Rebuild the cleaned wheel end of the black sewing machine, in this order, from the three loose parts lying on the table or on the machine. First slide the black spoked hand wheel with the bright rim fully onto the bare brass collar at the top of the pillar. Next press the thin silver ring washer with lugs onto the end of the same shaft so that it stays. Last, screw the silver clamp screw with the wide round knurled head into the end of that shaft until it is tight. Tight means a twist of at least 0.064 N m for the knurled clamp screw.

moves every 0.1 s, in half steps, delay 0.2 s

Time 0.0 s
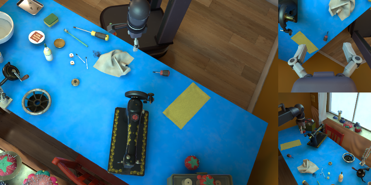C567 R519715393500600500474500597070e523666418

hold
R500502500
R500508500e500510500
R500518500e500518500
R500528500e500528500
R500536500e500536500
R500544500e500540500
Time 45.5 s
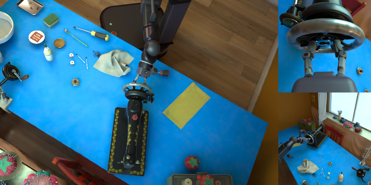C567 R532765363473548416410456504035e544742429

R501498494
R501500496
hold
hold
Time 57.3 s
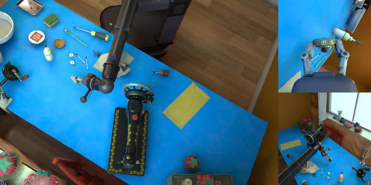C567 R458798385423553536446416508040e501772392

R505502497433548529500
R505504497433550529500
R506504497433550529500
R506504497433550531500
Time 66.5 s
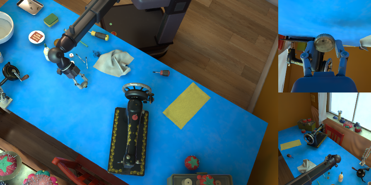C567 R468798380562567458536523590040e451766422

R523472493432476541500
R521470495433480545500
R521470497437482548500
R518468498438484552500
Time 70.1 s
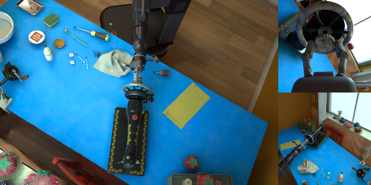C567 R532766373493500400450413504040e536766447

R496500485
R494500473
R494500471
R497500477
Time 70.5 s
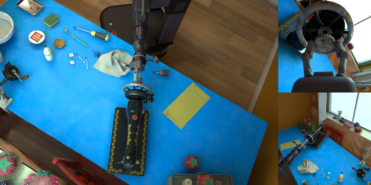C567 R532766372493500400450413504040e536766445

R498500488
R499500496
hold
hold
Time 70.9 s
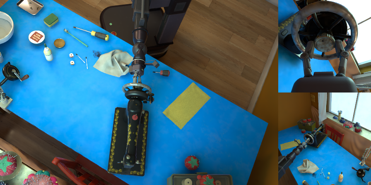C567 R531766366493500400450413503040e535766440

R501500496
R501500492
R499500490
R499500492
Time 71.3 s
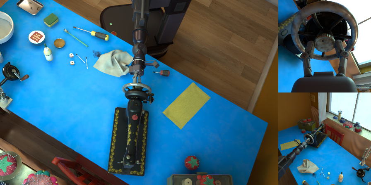C567 R531766366493500400450413503040e535766440

R499500496
hold
hold
R498500502
R499500508
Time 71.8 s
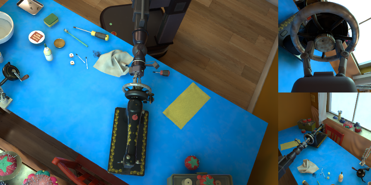C567 R531766365493500400450413503040e535766439

R499500506
hold
R499500496
R499500494
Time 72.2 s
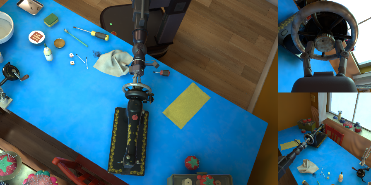C567 R531766366493500400450413503040e535766440

R499500494
R499500494
hold
hold
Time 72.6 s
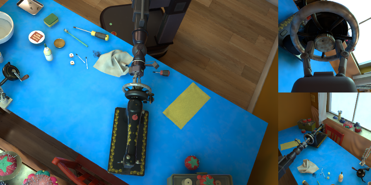C567 R531766365493500400450413503040e535766439

R500500500
R501500506
hold
hold
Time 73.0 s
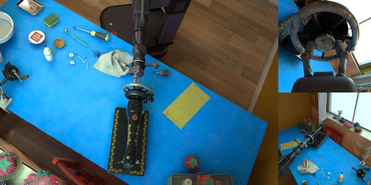C567 R531766365493500400450413503040e535766439

R501500496
R499500494
R499500494
R499500494
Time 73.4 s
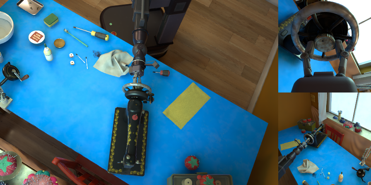C567 R531766365493500400450413503040e535766440

hold
hold
R500498502
R499498506
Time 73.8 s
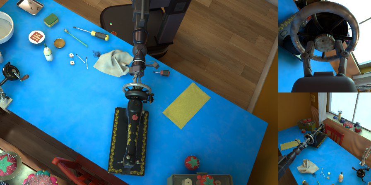C567 R531766365493500400450413503040e535766439

hold
hold
R500500498
R501500496
R499500494
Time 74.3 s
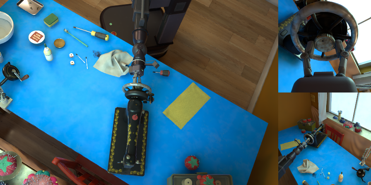C567 R531766366493500400450413503040e535766440

R499500494
R499500496
hold
hold
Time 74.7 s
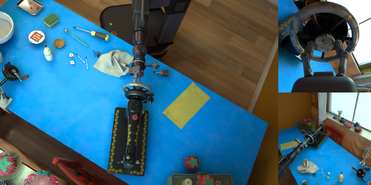C567 R531766365493500400450413503040e535766439

hold
R500500498
R499500494
R499500492
R499500494
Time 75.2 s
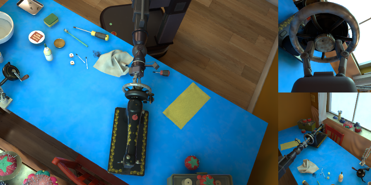C567 R531766364493500400450413503040e535766438

hold
R498500498499500494500
R498500498497500461500
R498500498494500428500
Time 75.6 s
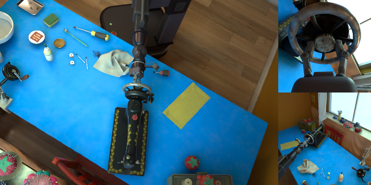C567 R531766363493500400450414503040e535766437

R498500498492500412500
R498500498492500408500
R498498498492500408500
R498498498492500408500
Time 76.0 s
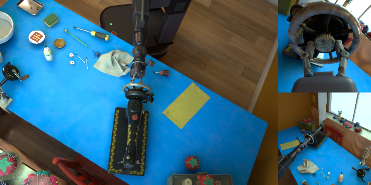C567 R531766363493500400414450506040e535766437

R498498498490500408500
R498498498490500408500
R498498498491500406500
R496498497491500404500
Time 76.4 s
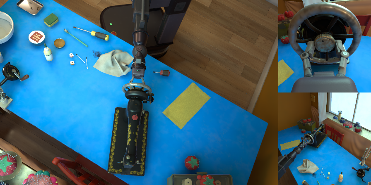C567 R531766363493501400401515507040e535766437

R496498497491502404500
R496498497491502404500
R496498499491502404500
R496498499491502402500
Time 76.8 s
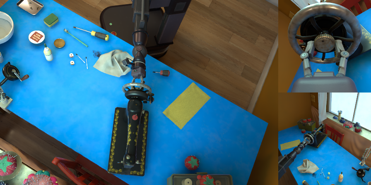C567 R531766363493501400435576505040e535766437

R496500499491502402500
R496500499491504400500
R496500499491504400500
R496500499491502400500
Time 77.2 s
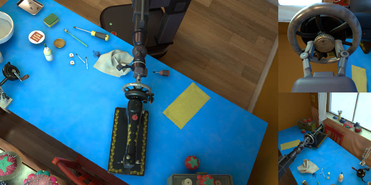C567 R531766363494500400501600500040e535765437

R496502499492502398500
R496502499492502396500
R496502499492502398500
R496502499491502400500
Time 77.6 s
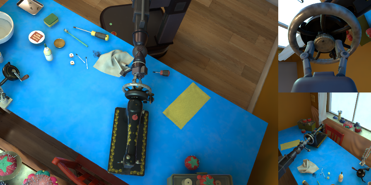C567 R531766363493500400569573495040e535765437

R496502499491502402500
R498502500491502402500
R498502500491502402500
R498502500491502402500
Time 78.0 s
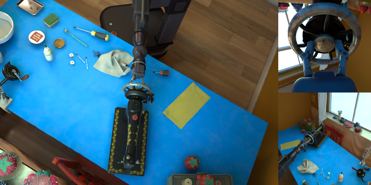C567 R531766363493500400599508493040e535765437

R498502500491500402500
R498502500491500402500
R498502500493502402500
R498502500493502418500
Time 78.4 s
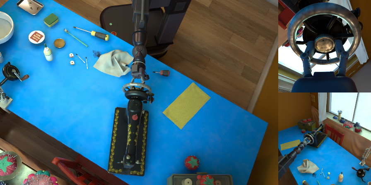C567 R531766363493500400580440495040e535766437

R500502500496502455500
hold
hold
R500500500500504498510
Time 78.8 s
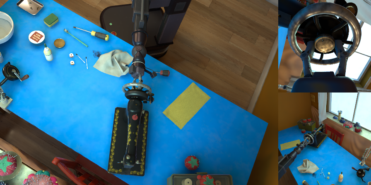C567 R531766363494500400544410497040e535766437

R500500500500504498508
R500500500500502500500
hold
R500500500500500502500
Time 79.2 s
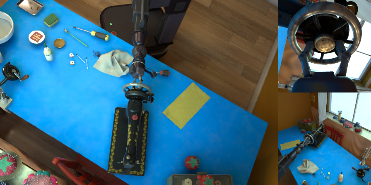C567 R530766363493500400544410497048e535766437

R500500502502502533500
R499500504505502569500
R499500504508500590500
R500500500509500596500
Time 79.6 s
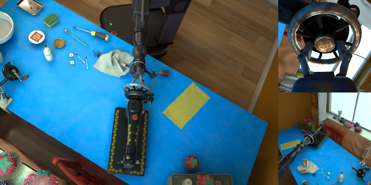C567 R531766363492500400558419495048e535766437

R500498500509500598500
R500498500509500600500
R500498500508500602500
R500500500508500604500
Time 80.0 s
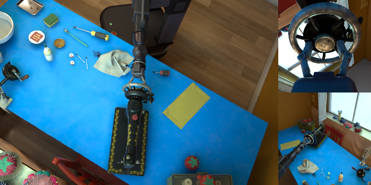C567 R531766364492500400597478492048e535766437

R500500500510500604500
R500500500510500602500
R500498500509500600500
R500498500509502598500
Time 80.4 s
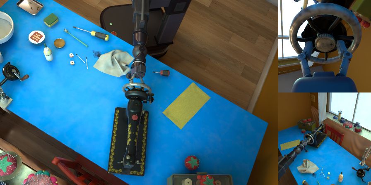C567 R531766363492499400585553493048e535766437

R498498500509502600500
R500498500510500602500
R500500500510500602500
R500500500509502600500
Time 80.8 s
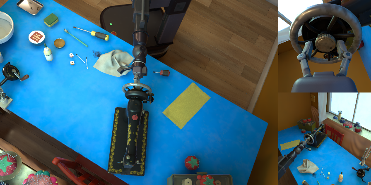C567 R531765363492499400525597497048e535766437

R500500500509502598500
R500500500509500596500
R498500500509500596500
R498500500508502592500
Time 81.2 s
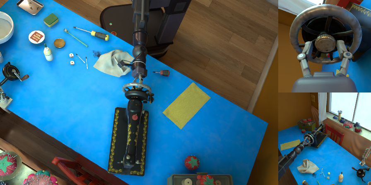C567 R531765363493499400453588502048e535766437

R500500500508502590500
R500500500508502588500
R500500500508502586500
R498500498508502586500
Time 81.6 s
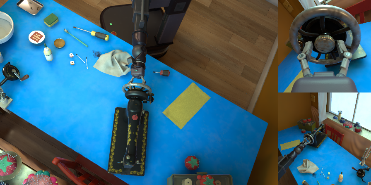C567 R531765363494499400408538505048e535766437

R499500496508502574500
R500500498505502541500
R500500500502502512482
hold
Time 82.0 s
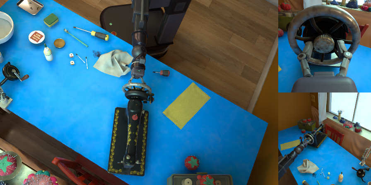C567 R530765363494499400402482506048e535766437

R500500500502500500500
hold
R498500500501502490500
R498500500499502462500
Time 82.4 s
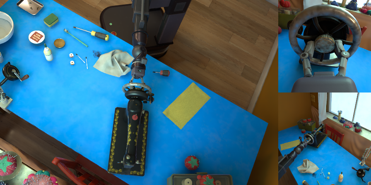C567 R531765363494499400402479506041e535766437

R498500500497500435500
R498498500496500423500
R498498500495500417500
R498498500494500412500
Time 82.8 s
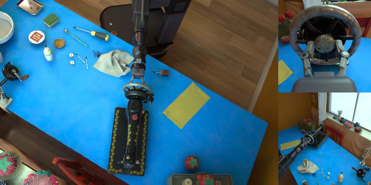C567 R531765363493500400401512507041e535766437

R498498500492500410500
R498498500492502410500
R500498500492502408500
R500498500493502406500
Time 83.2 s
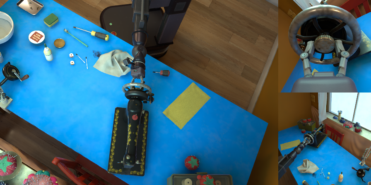C567 R531766363494500400429570505041e535765437

R500498500493502404500
R500498500491502402500
R500498500491502400500
R500496500492500398500
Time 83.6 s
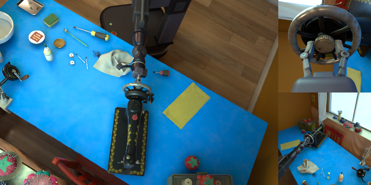C567 R530766363493500400492600501041e535765437

R500496500490500396500
R500496500490500396500
R500496500490500396500
R500496500488500395500
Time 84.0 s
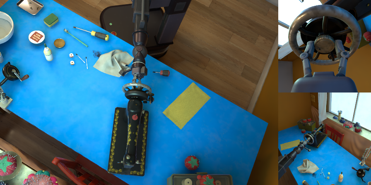C567 R530766363492501400564577496041e535765437

R500496500488500395500
R498496502488500395500
R498496502488500395500
R498496502490500398500
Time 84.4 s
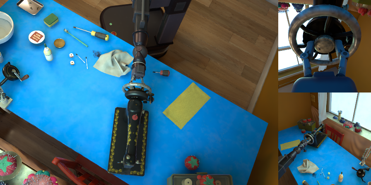C567 R531766363492502400599509492041e536765437

R498496502489500402500
R496496501491502404500
R496496501491502404500
R496498501490502408500
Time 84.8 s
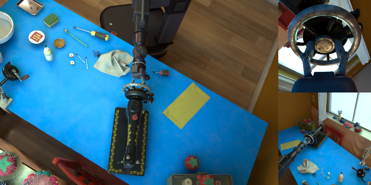C567 R531766363493502400578438494041e535765437

R496498501494502439500
hold
R496498501499502496500
R496498501498502500500
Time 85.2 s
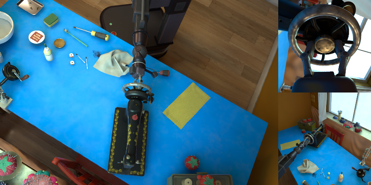C567 R531766363494501400536407497041e535765437

hold
R496496501498502502510
R496496501498502500508
hold
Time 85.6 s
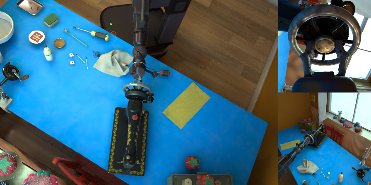C567 R531766363494501400535406497041e535765437

hold
R498500500501500506500
R499500504503500539500
R499500504506500575500
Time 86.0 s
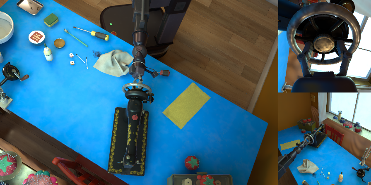C567 R531765363493501400535406497049e535765437

R500500502507500596500
R500500500508500602500
R500500500508500604500
R500500500508500606500
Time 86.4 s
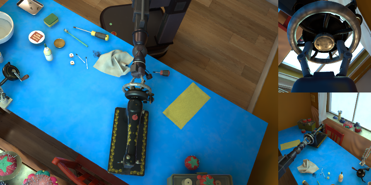C567 R531765363492500400580440494049e535765437

R500500500508500606500
R500498500508500604500
R500498500508500604500
R500498500510502604500
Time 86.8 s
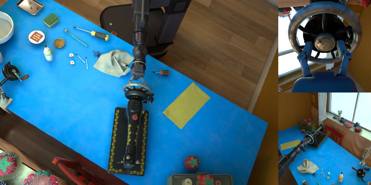C567 R531765363492500400599515492049e535765437

R500500500510502606500
R500498500510500606500
R498498500509500608500
R498498500510500606500
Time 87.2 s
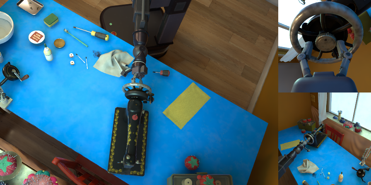C567 R531765363492499400558581495049e536765437

R500500502510500604500
R500500500509500600500
R500500500509500598500
R498500500509500598500
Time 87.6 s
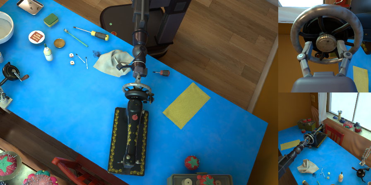C567 R531765363493499400483599500049e535765437

R498500500507502594500
R500500498506502586500
R500500498507500555500
R500500500503500521481
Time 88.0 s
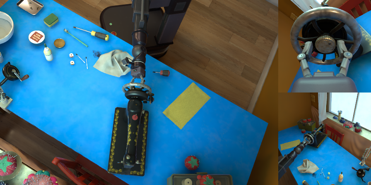C567 R530765363493499400423563504049e535765437

R500500500501502504500
R500500500
hold
hold
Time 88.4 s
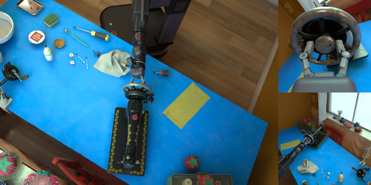C567 R530765363493499400413549505041e535765437

hold
R502500498501500494500
R502500498499500466500
R502498498495500431500
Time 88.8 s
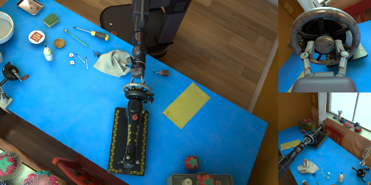C567 R530765363493499400413549506040e535765437

R502498498494500410500
R502498498493500402500
R504498499491500400500
R504496499492498398500
